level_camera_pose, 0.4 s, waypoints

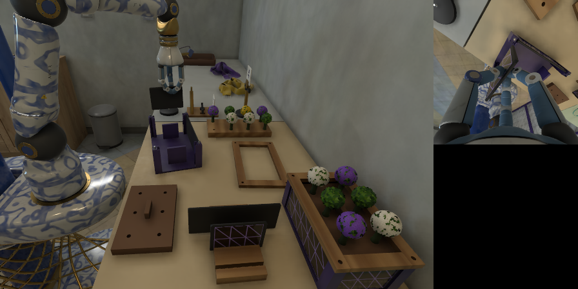R -150 279 799, 0 100 0, 29 0 -96, 0, tips 0 -11 146, 4 5 146, -6 5 144. Base. Camera 1269, 2 54 84, 100 -4 0
R463570450500600500529500404000t500500500i500500500m500500500 B500500500

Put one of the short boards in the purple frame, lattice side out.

R463598450499600501531501405034t500528481i470480470m529481473
